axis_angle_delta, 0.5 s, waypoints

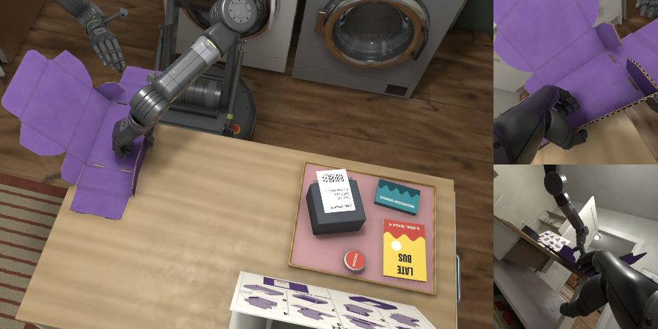R 273 -148 785, 66 53 -53, 41 34 85, 75, tips 15 2 125, 21 92 126, 4 92 125, -13 92 121, -28 93 108. L 560 11 844, -4 23 -97, -11 97 23, 42, tips 15 -18 124, 21 -75 126, 4 -76 126, -12 -75 122, -28 -77 109. Base. Camera 1189 370 1988, -48 -5 -87, -19 98 5

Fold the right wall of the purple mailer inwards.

right position: 1.9 3.4 -1.9; rotation: -0.25 0.32 0.91 7.0; gripper: 7.4; thumb: 0.0 0.0 0.0; middle: 0.0 0.0 0.0; ring: 0.0 0.0 0.0; little: 0.0 -0.1 0.0
left position: -0.1 0.2 -1.0; rotation: 0.87 0.35 -0.34 1.1; gripper: 4.9; thumb: 0.0 0.0 0.0; index: 0.0 -1.5 0.0; middle: 0.0 0.0 0.0; ring: 0.0 0.0 0.0; little: 0.0 0.0 0.0
base: 0.0 0.0 0.0
